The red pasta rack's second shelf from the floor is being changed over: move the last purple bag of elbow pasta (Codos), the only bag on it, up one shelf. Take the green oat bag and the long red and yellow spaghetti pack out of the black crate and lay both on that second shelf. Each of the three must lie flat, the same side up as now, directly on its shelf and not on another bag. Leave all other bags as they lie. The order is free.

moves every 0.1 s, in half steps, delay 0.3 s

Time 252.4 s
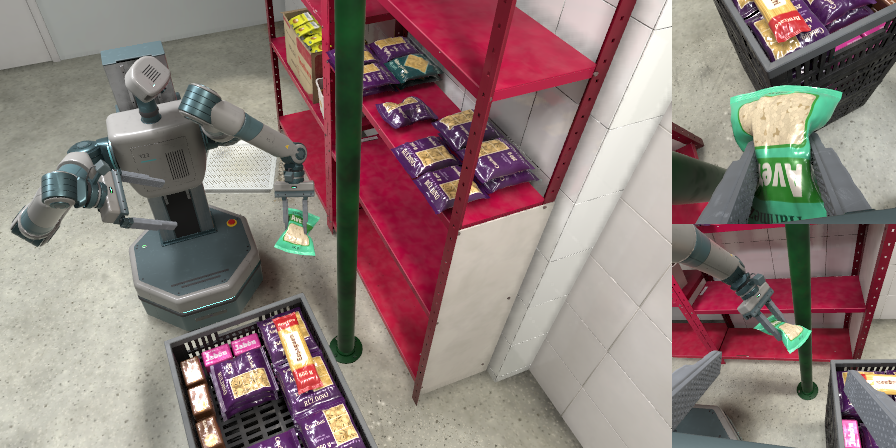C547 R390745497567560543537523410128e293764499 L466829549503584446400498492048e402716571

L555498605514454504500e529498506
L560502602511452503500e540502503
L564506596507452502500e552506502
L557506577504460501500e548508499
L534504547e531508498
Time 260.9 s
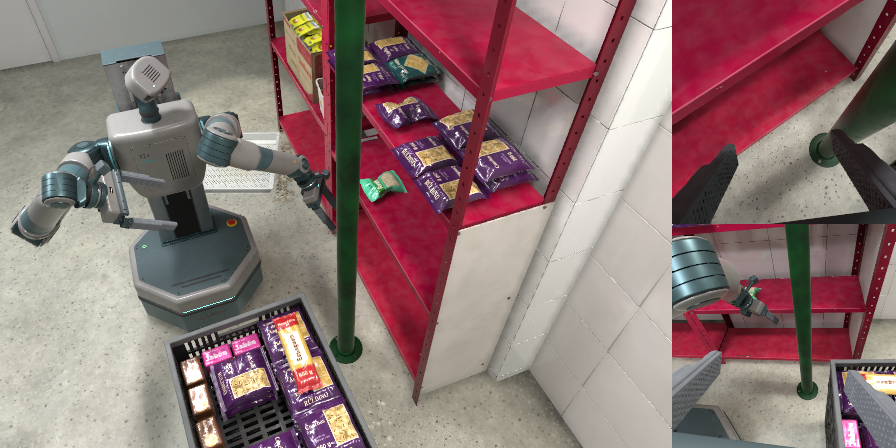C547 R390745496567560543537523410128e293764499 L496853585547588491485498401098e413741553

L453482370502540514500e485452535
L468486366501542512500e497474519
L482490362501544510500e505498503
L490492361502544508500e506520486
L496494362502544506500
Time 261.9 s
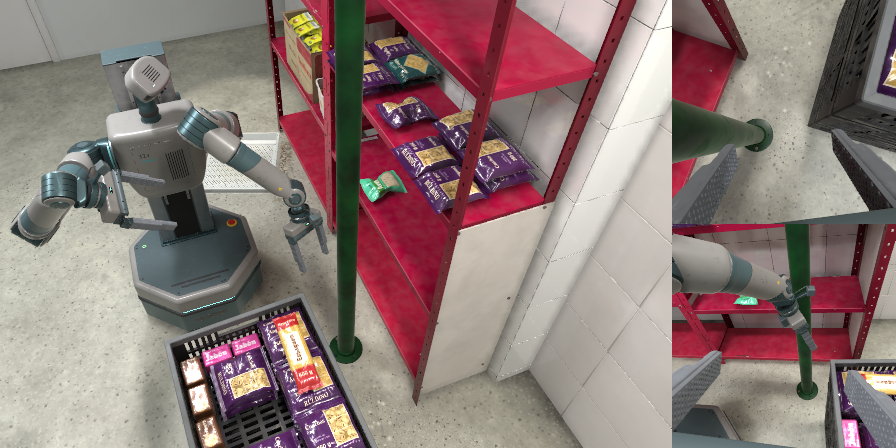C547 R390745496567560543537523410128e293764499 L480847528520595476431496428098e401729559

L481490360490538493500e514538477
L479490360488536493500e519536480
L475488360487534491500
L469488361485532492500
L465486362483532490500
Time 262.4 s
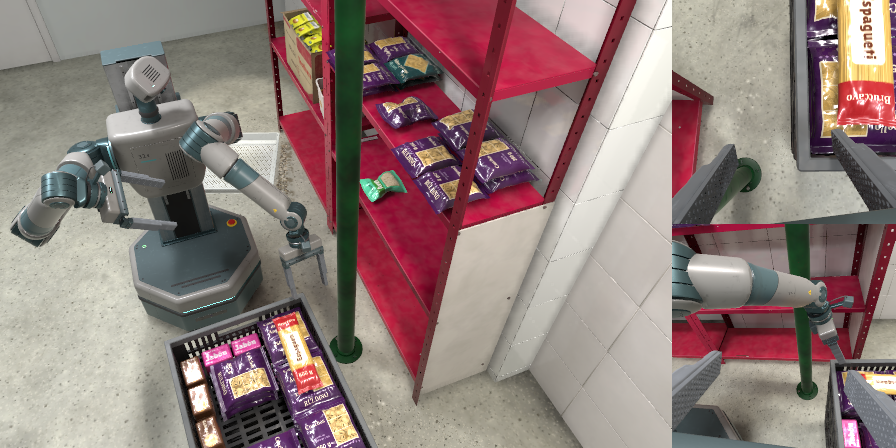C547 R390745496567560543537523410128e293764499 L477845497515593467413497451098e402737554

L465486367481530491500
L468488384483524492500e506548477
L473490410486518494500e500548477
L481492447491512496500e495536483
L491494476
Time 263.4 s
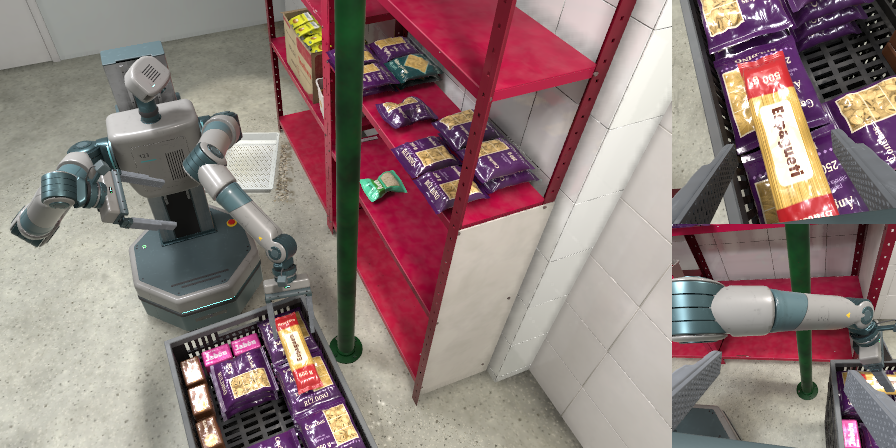C547 R390745496567560543537523410128e293764499 L467842458510586450402500480098e403751546

hold
L501496504
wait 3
L504520491496498499500
L506542477491498498500e510546483
L508562469489498497500e510564476
L507568467489498497500e512570476
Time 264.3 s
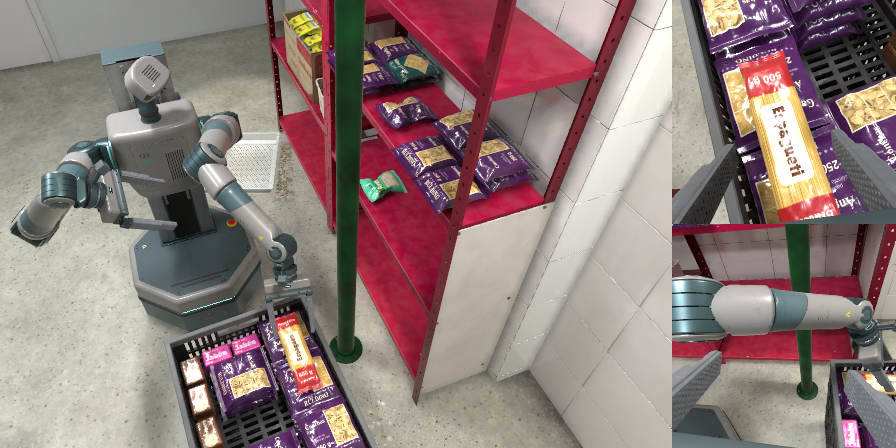C547 R390745496567560543537523410128e293764499 L468842458510586450402500480098e403750547

L508566475
L506560484493498498500e510560483
L504556491e504558484
L499554498e502554485
L500552500
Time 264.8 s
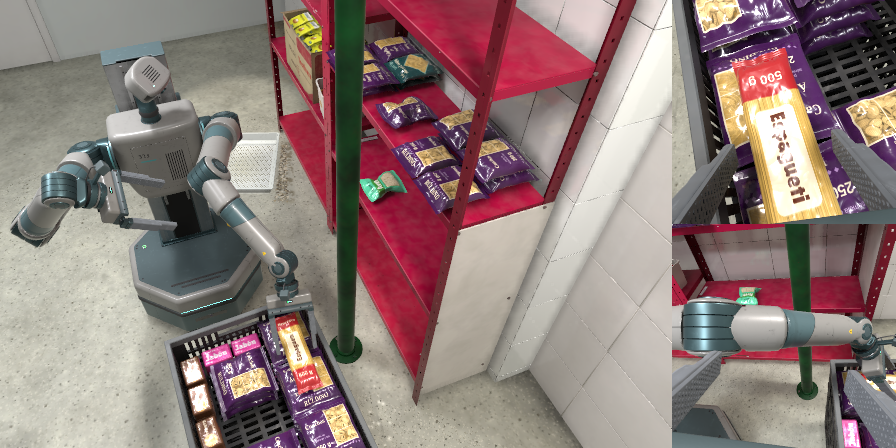C547 R390745496567560543537523410128e293764499 L469856452512583445402500478098e405761543

L501548502500500500494
L501532502
L499514502500500500494
hold
L499498504500500500494
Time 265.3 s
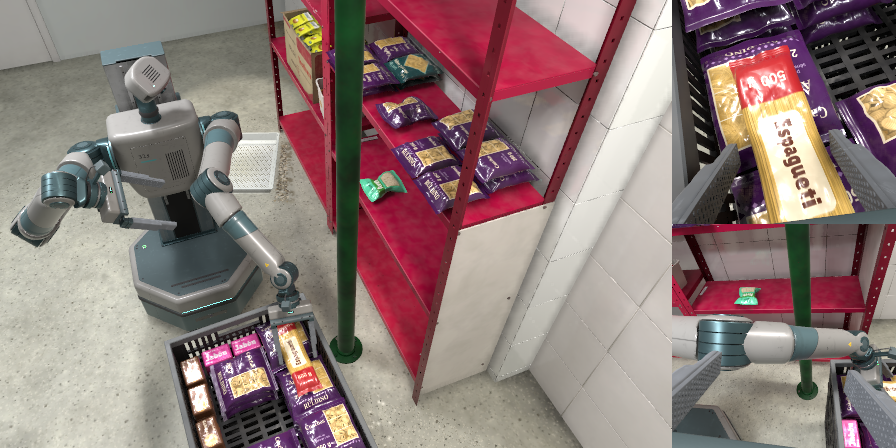C547 R390745496567560543537523410128e293764499 L469867451513582444402500478092e406770541

hold
L501498502500500500494
hold
L501498502500500500494
hold
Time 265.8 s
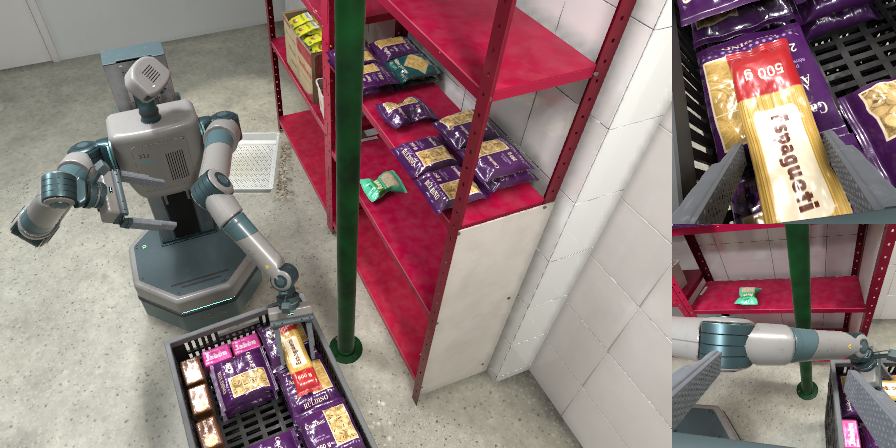C547 R390745496567560543537523410128e293764499 L469868451513582444402500478075e406771540

L501498502498500501494
hold
L501498504500500500494
L501498504500500500500
L501498502500500500494
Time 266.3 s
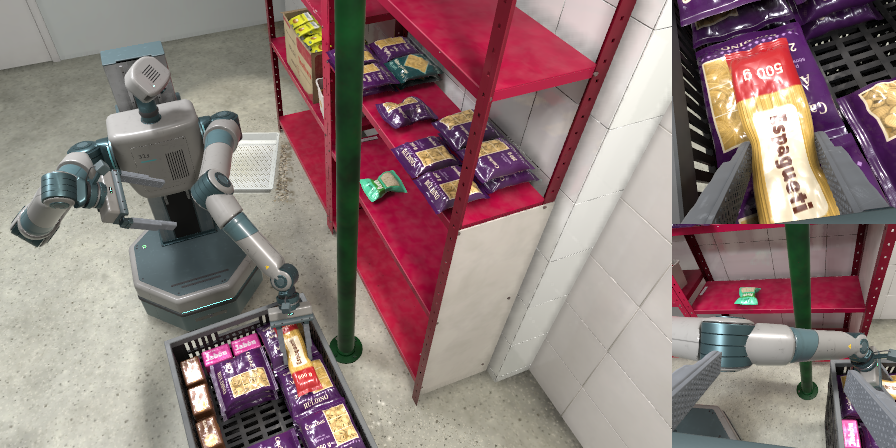C547 R390745496567560543537523410128e293764499 L469868451513582444402500478064e406771540

hold
L501498502500500500494
hold
L499496502500500500494
hold
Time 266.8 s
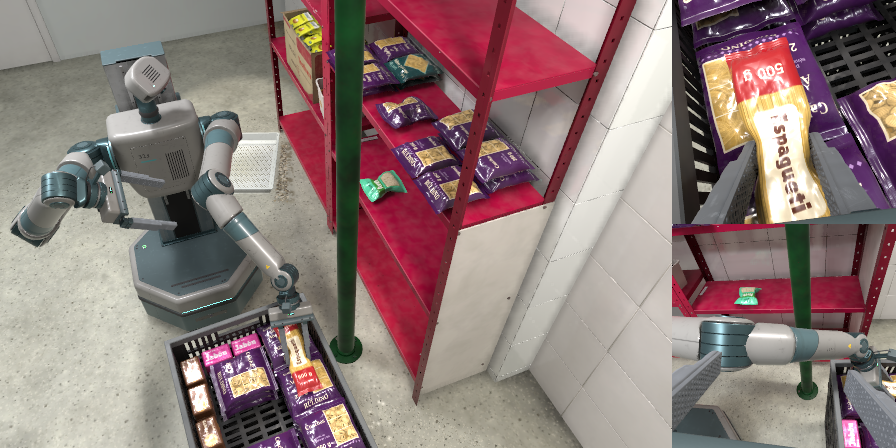C547 R390745496567560543537523410128e293764499 L469868451513582444403500478047e406771540

L499496502500500500494
hold
L501498502500500500494
hold
L501498502500500500494
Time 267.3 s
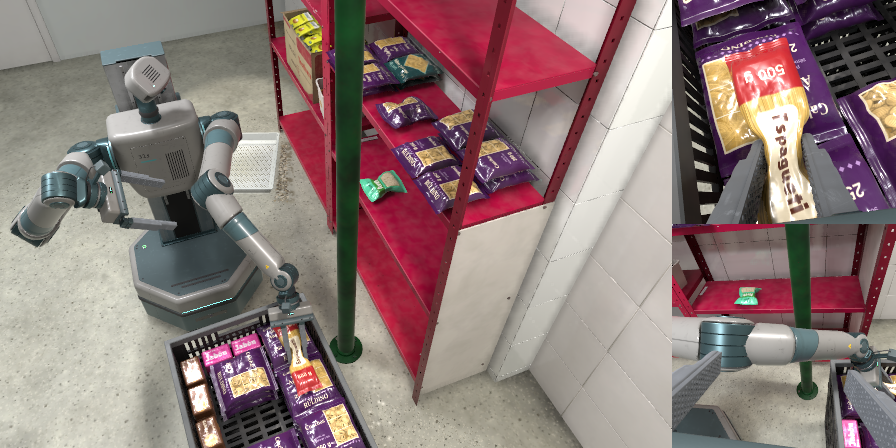C547 R390745496567560543537523410128e293764499 L469868451513582444403500478037e406771540

hold
L501498504498500501494
hold
L501498502500500500494
hold
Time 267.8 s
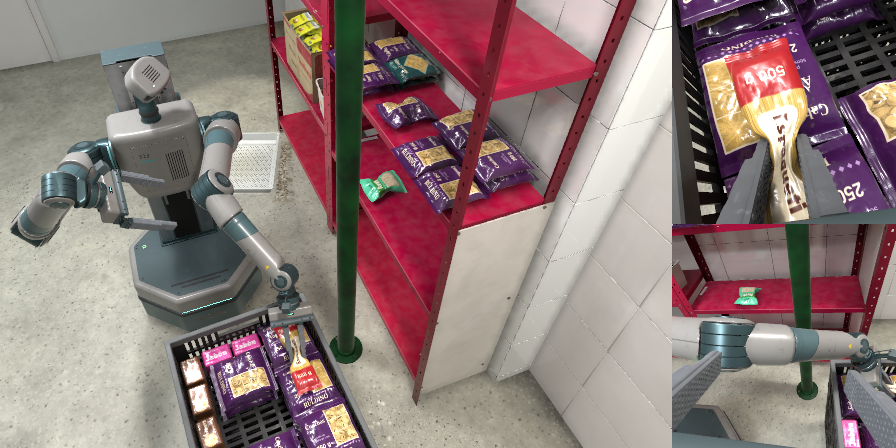C547 R390745496567560543537523410128e293764499 L469868451513582444403500478023e406771540

L499498502500500500494
hold
L499496502500500500495
L501496502
L501496502500500500497
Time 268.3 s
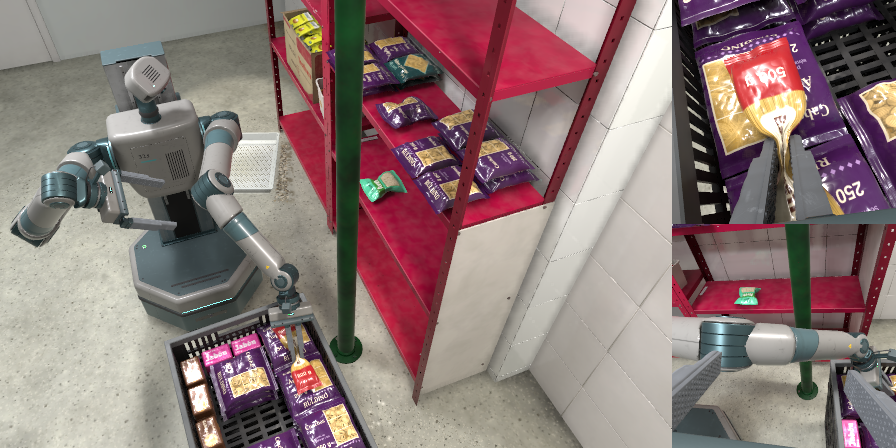C547 R390745496567560543537523410128e293764499 L469868451513582444403500478014e406772540

hold
L501498502498500501497
hold
hold
hold
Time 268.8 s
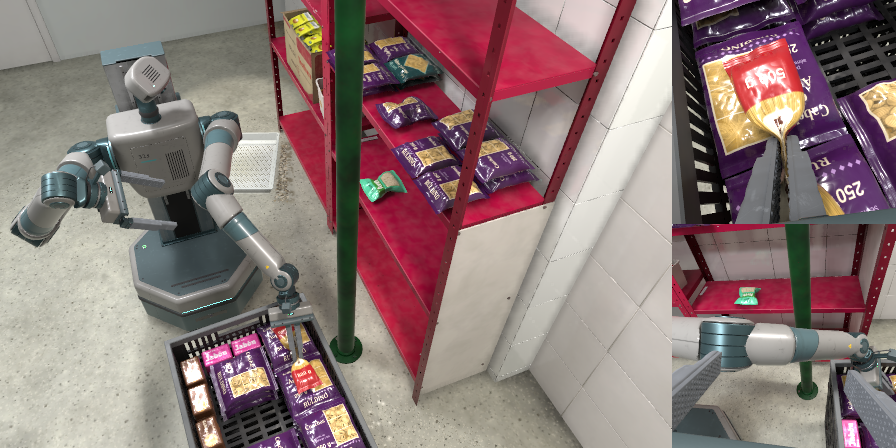C547 R390745496567560543537523410128e293764499 L469868451513582444403500478006e406771540

hold
L499474502
L499448504501500498500
L499420502
L499406502
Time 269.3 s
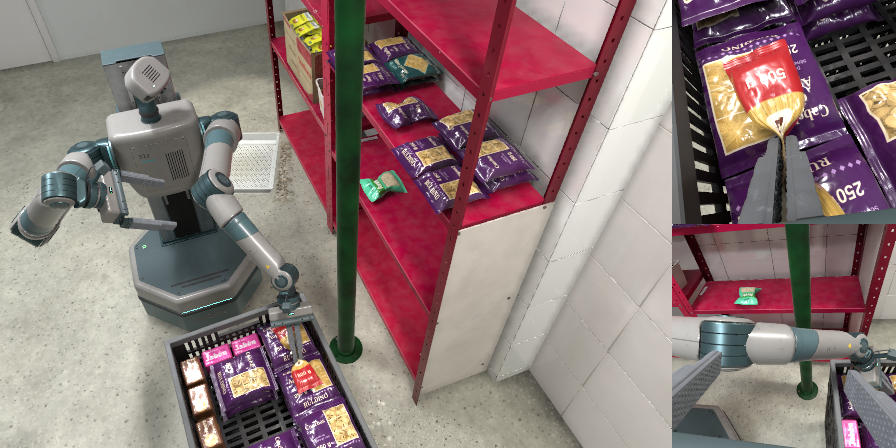C547 R390745496567560543537523410128e293764499 L469868451513582444403500478006e406771540

L499398502
L499396504
L500392508501502502500
L503390512502502501500e504452515
L504386515505504503500
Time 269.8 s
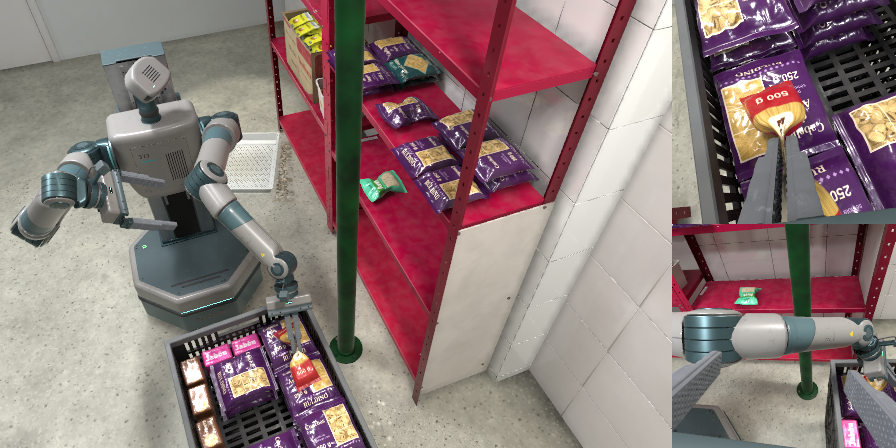C547 R390745496567560543537523410128e293764499 L469852451514582444403501478006e403764542

L504384522509506502500
L504396522509506502500
L503418520509506502500
L502452514
hold
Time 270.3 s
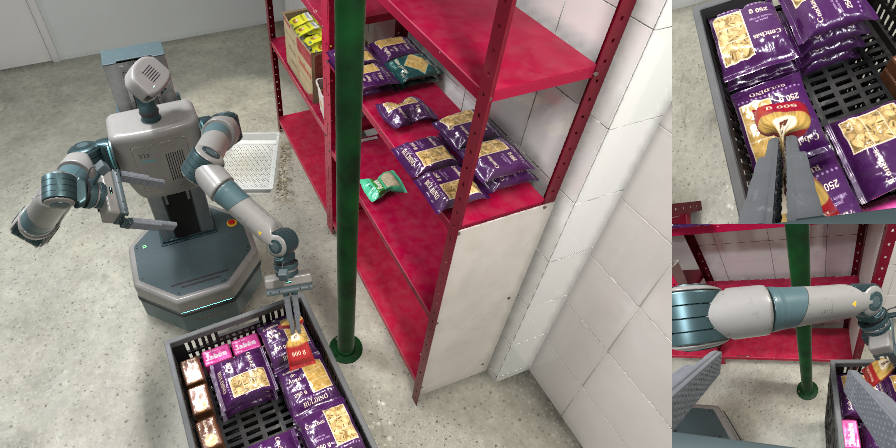C547 R390745496567560543537523410128e293764499 L470829453511584447402501480006e402752546

L499490504
hold
hold
hold
hold
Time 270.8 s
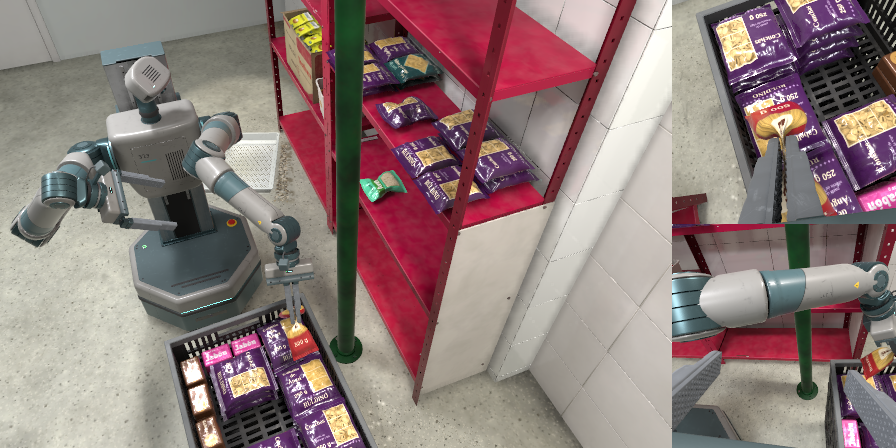C547 R390745496567560543537523410128e293764499 L470821455509586450402500482006e403748548

L498494501
hold
hold
hold
hold
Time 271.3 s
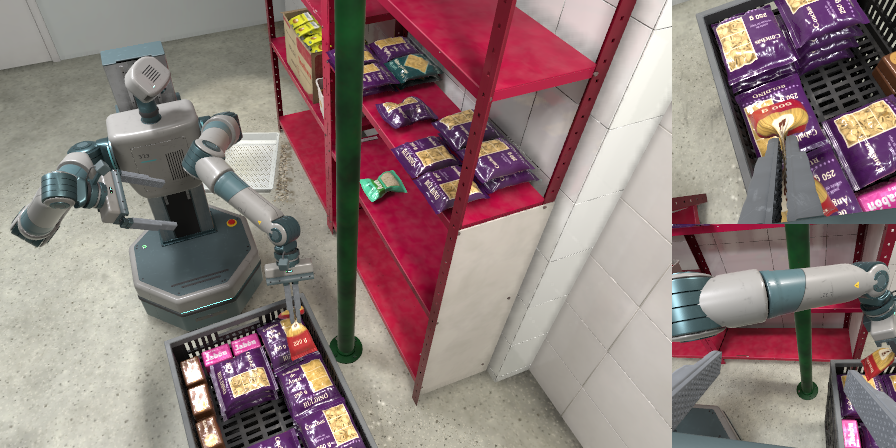C547 R390745496567560543537523410128e293764499 L470821455509586450402500482006e403748548

hold
hold
hold
hold
hold
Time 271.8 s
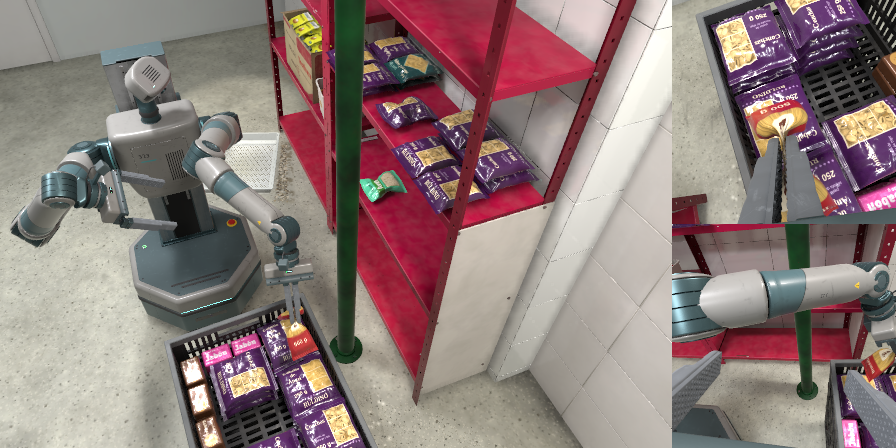C547 R390745496567560543537523410128e293764499 L470821455509586450402500482006e403748548

hold
hold
hold
hold
hold
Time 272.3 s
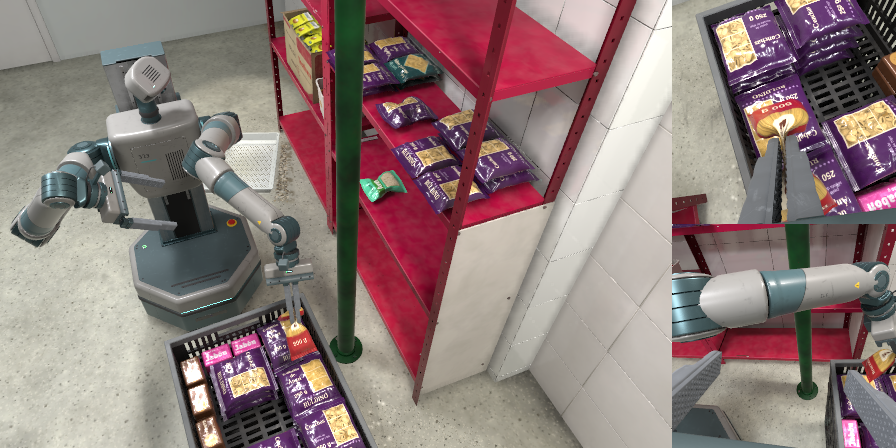C547 R390745496567560543537523410128e293764499 L470821455509586450402500482006e403748548

hold
hold
hold
hold
hold
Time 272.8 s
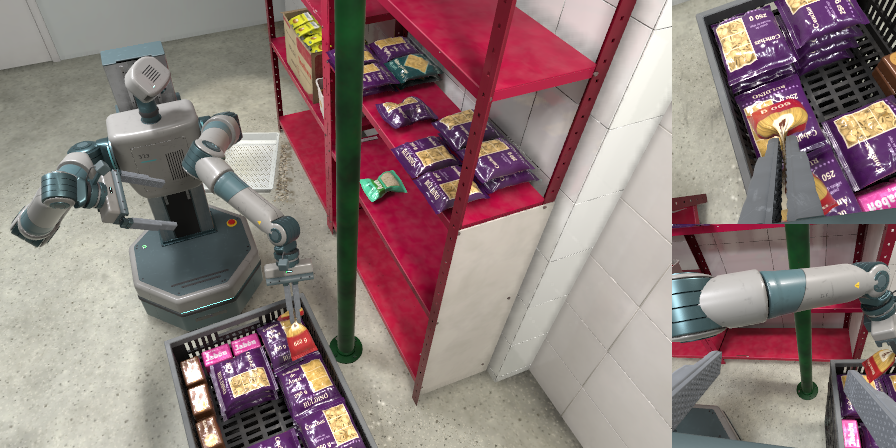C547 R390745496567560543537523410128e293764499 L470821455509586450402500482006e403748548

hold
hold
hold
hold
hold
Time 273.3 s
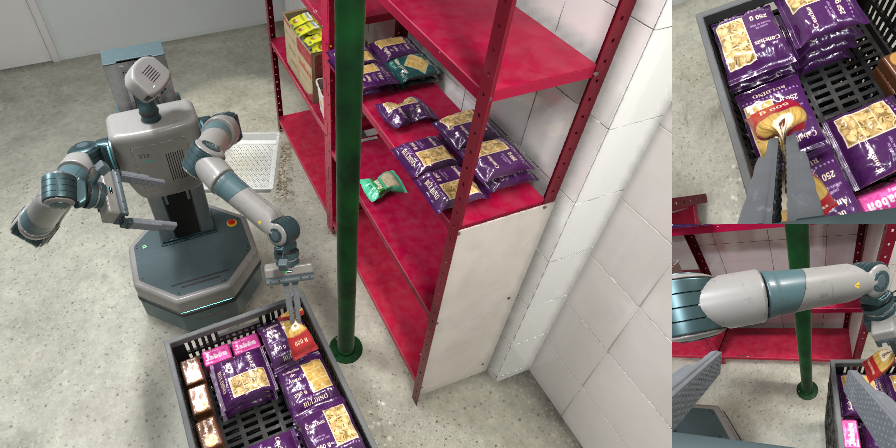C547 R390745496567560543537523410128e293764499 L470821455509586450402500482006e403748548

hold
hold
hold
hold
hold
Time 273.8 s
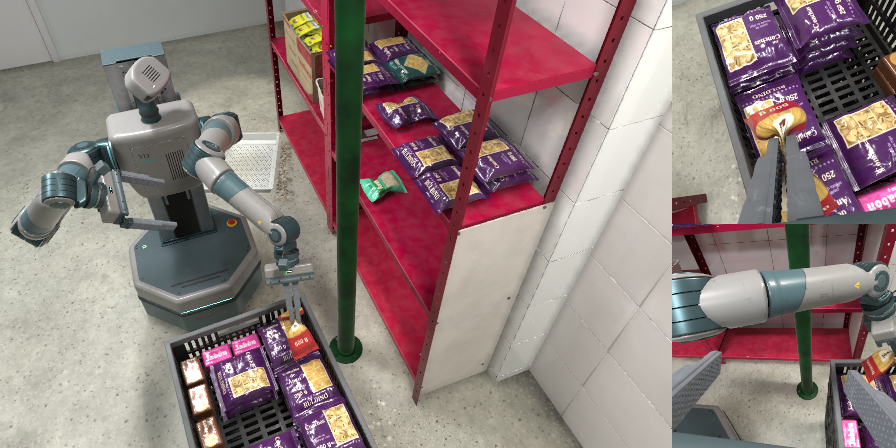C547 R390745496567560543537523410128e293764499 L470821455509586450402500482006e403748548

hold
hold
hold
hold
hold
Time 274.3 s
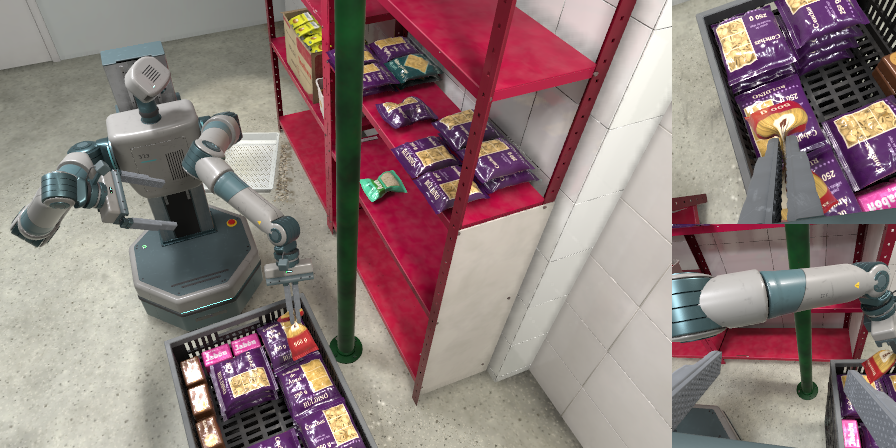C547 R390745496567560543537523410128e293764499 L470821455509586450402500482006e403748548

hold
hold
hold
L504490530494506500505
L507488560487514499500
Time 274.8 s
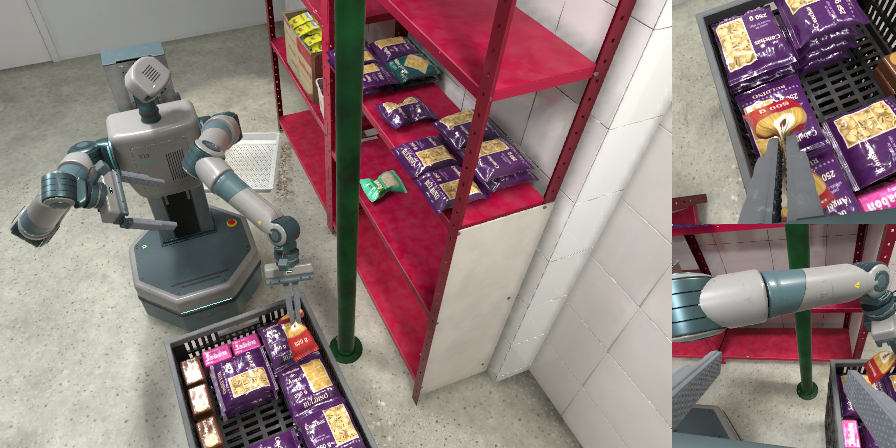C547 R390745496567560543537523410128e293764499 L470821455509586450402500482006e403748548

L508484595484520500500
L504486619482524501500
L501490630482522501500
L496496634482520501500e531422558
L492500635486516502500e532432555
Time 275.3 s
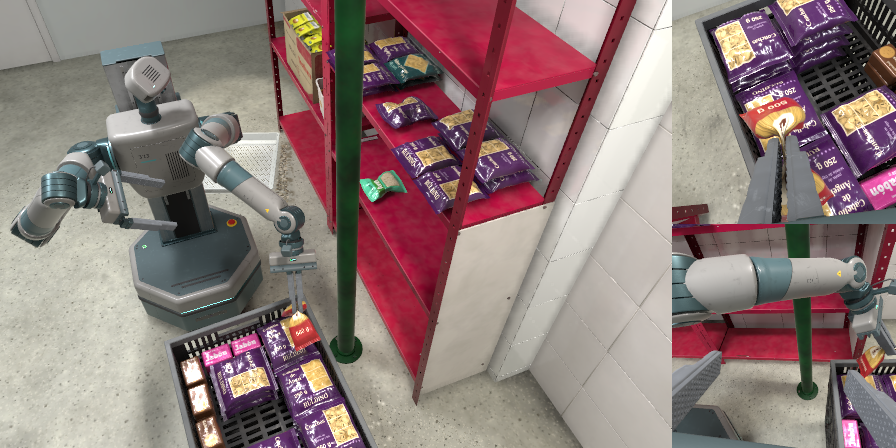C547 R390745496567560543537523410128e293764499 L471820465505582443400500490006e402741551

L488502636488512503500e531440552
L487506637490508503500e525450545
L485508637492504502500e522458542
L485512637497498503500e517464537
L485514637499494502500e514470534
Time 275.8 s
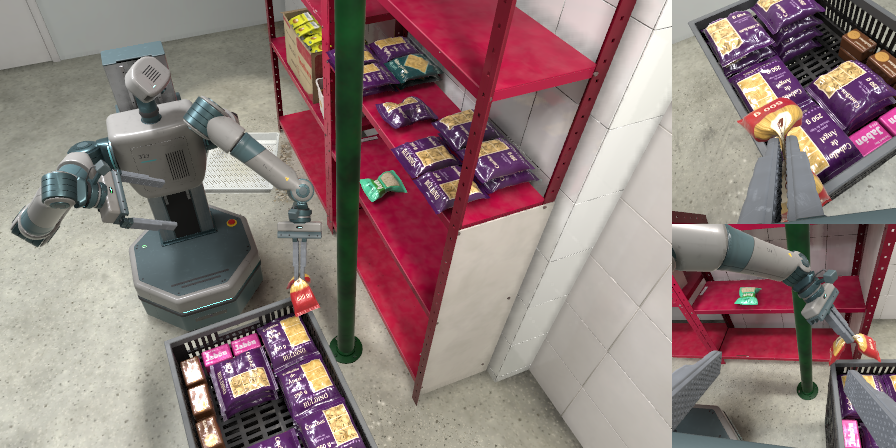C547 R390745496567560543537523410128e293764499 L471820494497574433400499502006e406723564

L489516638503488503500e511474530
L493518639507484502500e508478527
L502518641511478503500e505480524
L508518641513474503500e504484522
L519518642518470503500e507486519
